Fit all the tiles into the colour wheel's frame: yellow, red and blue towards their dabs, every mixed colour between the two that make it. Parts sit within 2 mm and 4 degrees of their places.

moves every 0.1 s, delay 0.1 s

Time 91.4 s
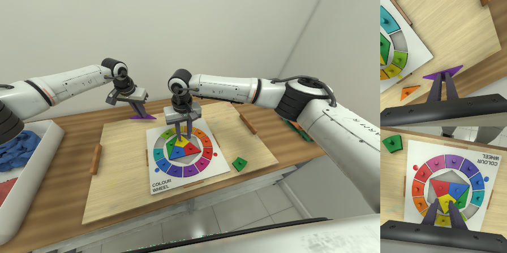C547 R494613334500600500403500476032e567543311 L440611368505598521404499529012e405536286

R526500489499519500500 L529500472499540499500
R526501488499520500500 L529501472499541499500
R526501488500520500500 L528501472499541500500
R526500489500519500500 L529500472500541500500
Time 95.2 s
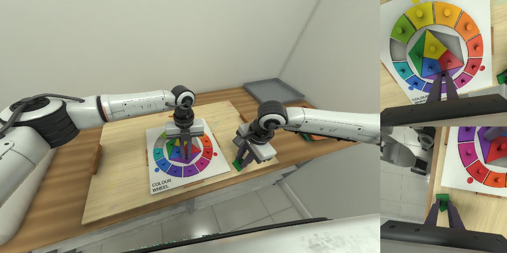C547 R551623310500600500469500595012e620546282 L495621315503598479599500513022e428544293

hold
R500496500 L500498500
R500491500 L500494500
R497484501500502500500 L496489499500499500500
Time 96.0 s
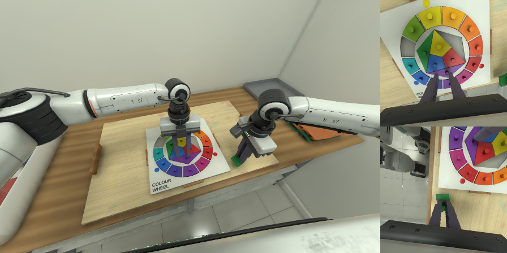C547 R545613312500600500485500599012e614544288 L488613315504598481598500520032e417539291

R453495514500539499500 L447491497503485501500
R450499515500542500500e453504533 L443493496503484501500
R449501515501543500500e454503528 L443493496503484502500
R449500514501543500500 L443493496502484502500e456491469
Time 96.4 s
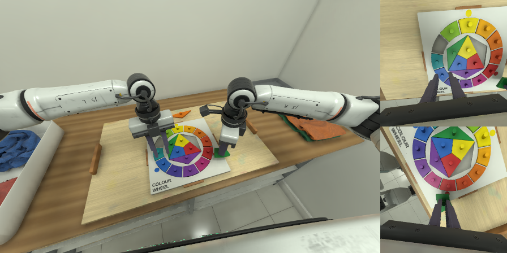C547 R524610318501600499543500590012e594546303 L465608313506599488591499541032e395536279

R449500514501543501500 L443493496502484502500e460492466
R449500515502543501500 L443493496503483503500e464494464
R449501515501543500500 L443493496503483503500e468496463
R449501515501543500500 L442493497502484503500e472496462
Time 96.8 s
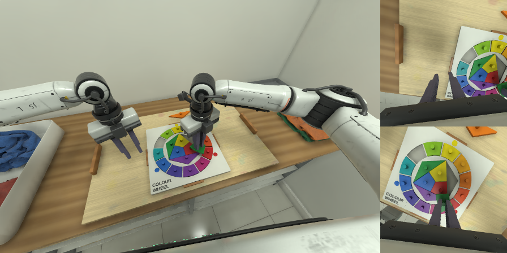C547 R502611324501600499589499545012e571548310 L440606311505600495577499563032e378534263

R449501515501544501500 L442493496502484503500e477497464
R450500516502543501500 L446493496502485503500e482497467
R450500516502543501500 L452494497502487503500
R454504514501539500500 L463496498501489503500
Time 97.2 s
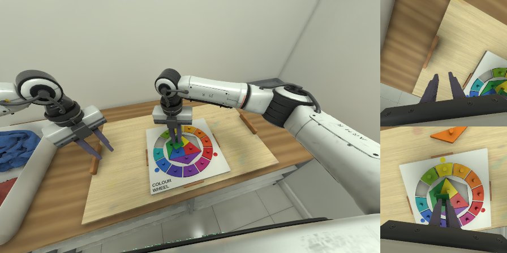C547 R479611330501600499598499481012e548548310 L415602309502600499560499580032e369532247

R462508512501532500500 L476497499501493502500
R473512509501524501500 L487498499500497501500
R485515506501514501500 L495499500500499501500
R494514504501506501500
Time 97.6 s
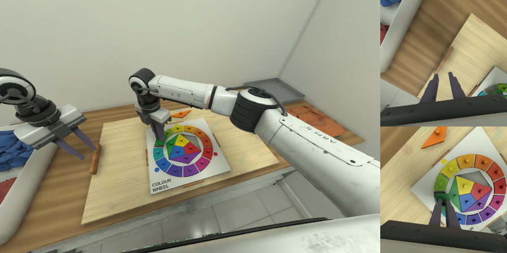C547 R464614334501600499580499440012e532548305 L405601309501600500553500585032e368532243

R498510502
R500505501
hold
R501501500
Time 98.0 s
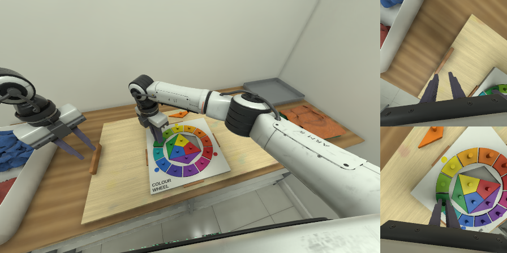C547 R463618335500600500579500438012e532550305 L406601309500600500553500585032e368532244

hold
R500500500
R500501500
R500502500
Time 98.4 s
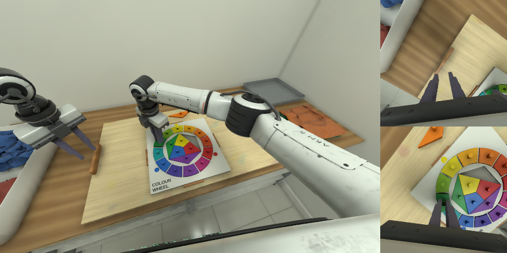C547 R463618335500600500579500438012e532550305 L406601309500600500553500585032e368532244

R500504501
R500505501
R500505500
R500505500
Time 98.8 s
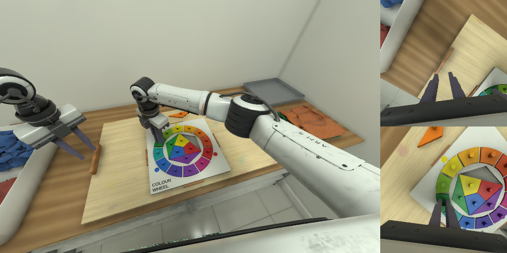C547 R463620335500600500579500438012e532551305 L406601309500600500553500585032e368532244

R500503500
hold
hold
R500502500500500500520
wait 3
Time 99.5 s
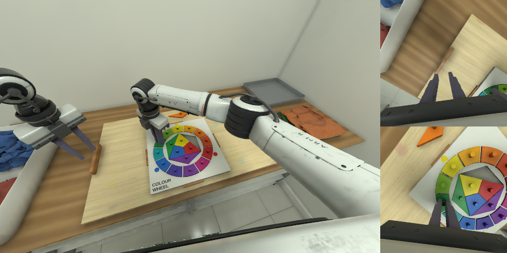C547 R463621335500600500579500438015e532551305 L406601309500600500553500585032e368532244

hold
R500500500
R500498500
R500493500
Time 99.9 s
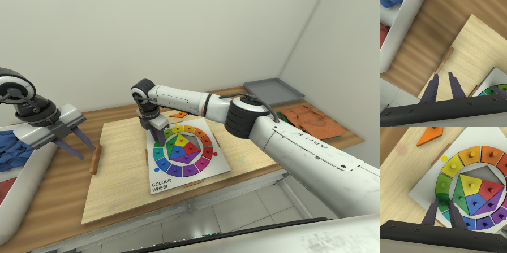C547 R463621335500600500579500438032e532551305 L406601309500600500553500585032e368532244

R501487503501498499500
R504483509502494498500
R508483519503487498500
R514486532506479497500
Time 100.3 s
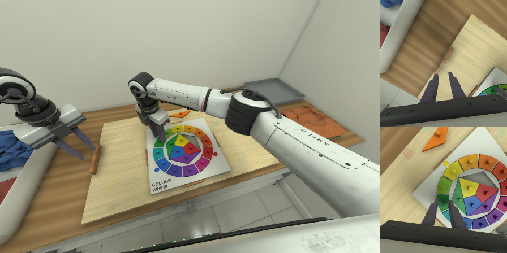C547 R465614339502600503585500447032e532547305 L406601309500600500553500585032e368532244

R520491544509472496500
R522496552511466496500
R524500556512463498500
R524503557513462499500
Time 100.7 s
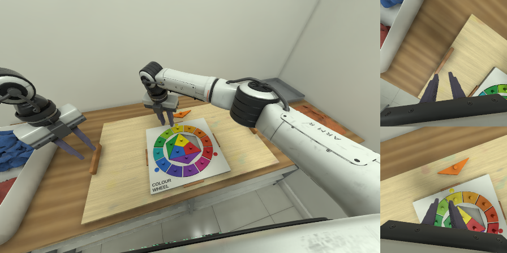C547 R474612361501598519600500493032e537543308 L406601309500600500553500585032e368532244

R523504553512464501500
R520505547510468502500
R515504537508475503500
R509503524506483502500
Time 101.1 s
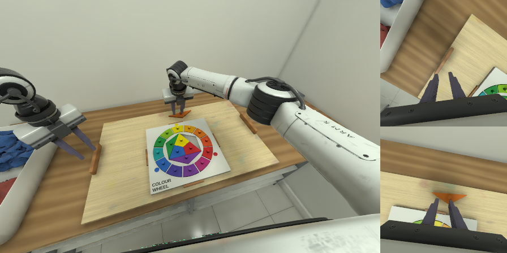C547 R483614382486594531592500540032e547545310 L406601309500600500553500585032e368532243

R505501513504491501500
hold
hold
R500501500500500500500
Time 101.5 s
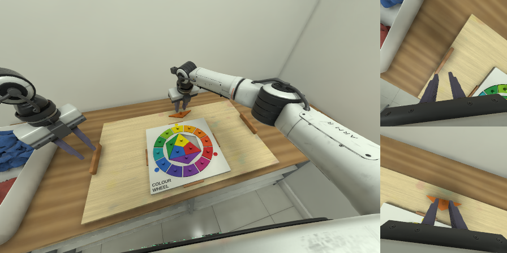C547 R484614385483593533588499547032e549546310 L406601309500600500553500585032e368532244

hold
hold
R500505500
R500510500
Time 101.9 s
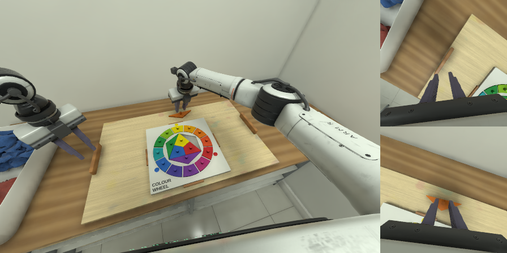C547 R484615385483593533588499547032e549547310 L406601309500600500553500585032e368532244

R501513500
R500513500
R500510500
R500506500
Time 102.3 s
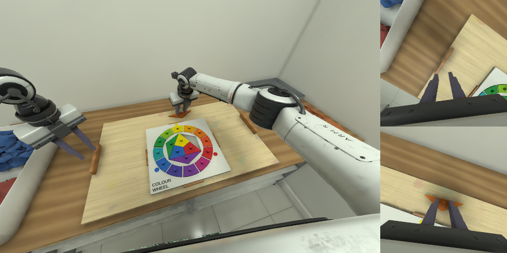C547 R484620385483593533588500547032e548549310 L406601309500600500553500585032e368532244

R500503500
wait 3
R500500500500500500468
hold
hold
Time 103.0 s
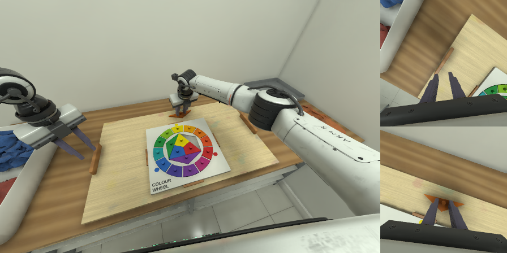C547 R484621385483593533588499547032e548549309 L406601309500600500553500585032e368532244

hold
hold
hold
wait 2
R500496500
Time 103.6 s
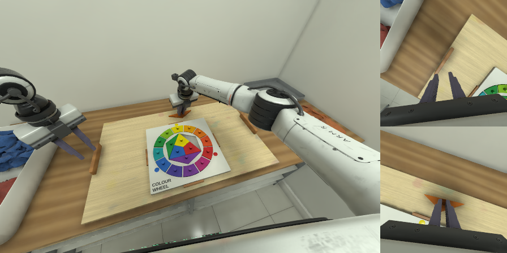C547 R484621385483593533588499547012e548549309 L406601309500600500553500585032e368532244

R500491500
R501484498500498501500
R502478495500494501500
R504477489499486500500
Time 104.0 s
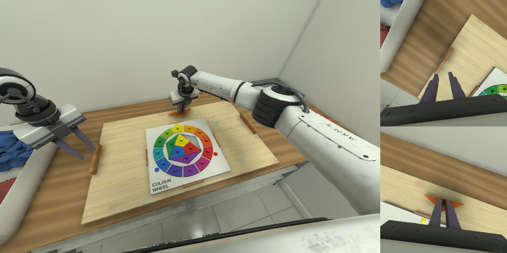C547 R485615384481592533586500551012e552547310 L406601309500600500553500585032e368532244

R505481482499478500500
R507489476499471500500
R509495472500465500500
R510500469499462500500
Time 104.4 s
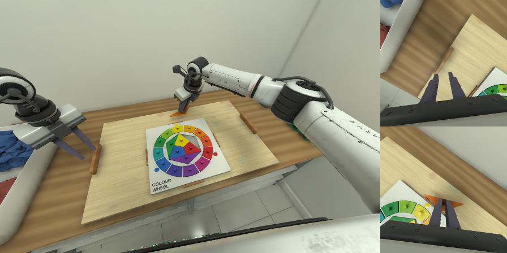C547 R488609375469593522557499582012e566546311 L406601309500600500553500585032e368532244

R510501468499462500500
R510500468499461500500
R511500468499461500500
R510501469499462500500
